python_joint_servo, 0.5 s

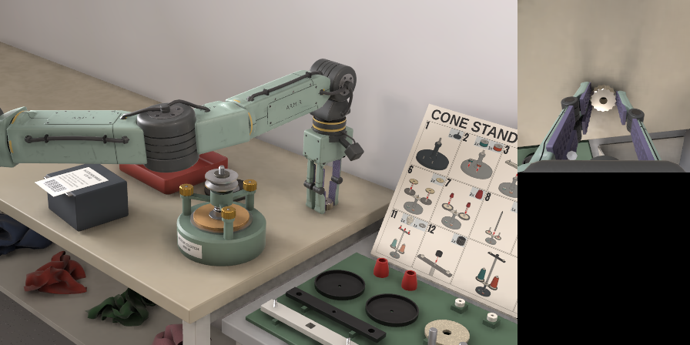R joints 63 94 -87 60 92 -94 -84, 778 -354 819, 0 0 -100, 99 -14 0, 34. Torso joints 592. Base. Camera -433 -1293 1571, 67 62 -42, 69 -73 2
arm.servo_j([1.100, 1.640, -1.523, 1.054, 1.611, -1.643, -1.474])
arm.gripper.move(0.034)
torso.move(0.592)
base.move(0.000, 0.000, 0.000)

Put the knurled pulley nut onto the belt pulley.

arm.servo_j([1.079, 1.714, -1.508, 1.009, 1.659, -1.702, -1.558])
arm.gripper.move(0.026)
